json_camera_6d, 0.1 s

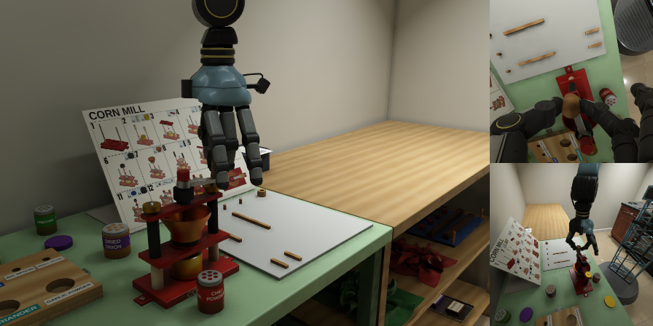R -48 0 812, -1 97 25, 42 23 -88, 18, tips 0 -22 175, 30 95 176, 0 19 176, -30 95 176. Camera 431, -1 -96 -28
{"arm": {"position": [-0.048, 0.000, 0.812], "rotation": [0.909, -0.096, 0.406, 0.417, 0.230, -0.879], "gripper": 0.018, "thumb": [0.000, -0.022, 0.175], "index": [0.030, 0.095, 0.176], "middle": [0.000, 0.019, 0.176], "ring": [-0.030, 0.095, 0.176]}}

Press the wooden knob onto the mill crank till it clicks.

{"arm": {"position": [-0.049, 0.013, 0.816], "rotation": [0.909, -0.099, 0.405, 0.417, 0.227, -0.880], "gripper": 0.002, "thumb": [0.000, 0.011, 0.158], "index": [0.030, 0.095, 0.177], "middle": [0.000, -0.031, 0.144], "ring": [-0.030, 0.094, 0.176]}}
